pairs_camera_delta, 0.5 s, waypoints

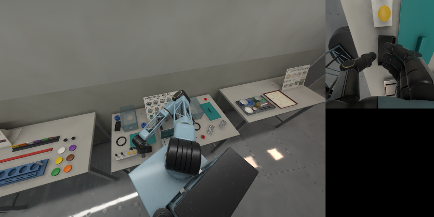R -180 403 1060, -1 56 83, -14 -82 55, 18, tips 0 -22 176, 30 20 178, 0 19 178, -30 19 178. Base. Camera 1158, 0 -63 -78

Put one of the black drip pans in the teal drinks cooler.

position x=+1 y=+32 z=+40 rotation rx=+0.0 ry=+0.3 rz=+0.4 grip=+1 thumb thumb_x=+0 thumb_y=+0 thumb_z=+0 index index_x=+0 index_y=+0 index_z=+0 middle middle_x=+0 middle_y=+0 middle_z=+0 ring ring_x=+0 ring_y=+0 ring_z=+0 | base forward=+0 left=+0 turn_left=+0.0
